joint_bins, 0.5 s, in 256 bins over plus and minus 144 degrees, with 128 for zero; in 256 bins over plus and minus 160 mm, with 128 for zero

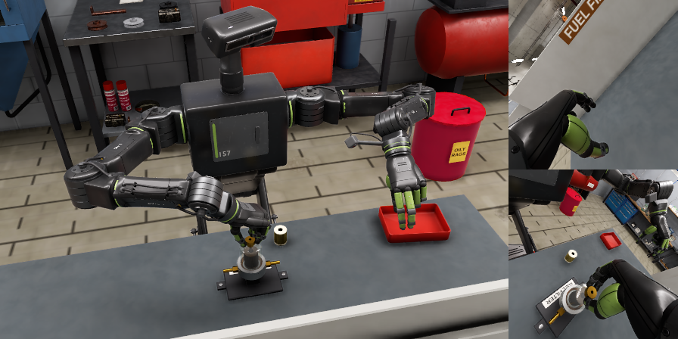R joints 98 35 -87 97 124 -72 -50, 415 -41 151, 1 0 -100, -34 94 -1, 17, tips 16 31 124, 24 63 125, 6 63 125, -10 42 56, -22 41 51. L joints 87 81 -68 126 64 -64 35, 473 311 200, 32 7 -94, -93 23 -30, 72, tips 15 -3 124, 24 -90 126, 6 -90 125, -10 -40 66, -21 -39 60. Torso joints 372. Base. Camera 1215 -175 967, -79 15 -60, 21 98 -4

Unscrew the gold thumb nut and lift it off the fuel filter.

128 111 127 109 132 97 82 5 128 128 128 128 128 128 128 128 128 128 128 128 128 128 128 128 128 128 128 128 128 128 191 128 128 128 128 128 128 128 128 128 128 128 128 128 128 128 129 128 128 128
